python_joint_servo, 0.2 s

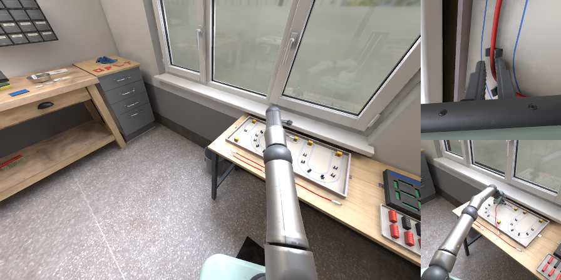R joints -5 77 -22 25 2 52 105, 882 -64 30, 46 -30 -83, -85 12 -51, 13. Torso joints 350. Base. Camera 14 169 658, 72 17 -67, 23 -97 0
arm.servo_j([-0.085, 1.338, -0.389, 0.435, 0.040, 0.904, 1.840])
arm.gripper.move(0.013)
torso.move(0.350)
base.move(0.000, 0.000, 0.000)

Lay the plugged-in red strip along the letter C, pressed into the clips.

arm.servo_j([-0.114, 1.223, -0.372, 0.612, 0.032, 0.853, 1.760])
arm.gripper.move(0.053)
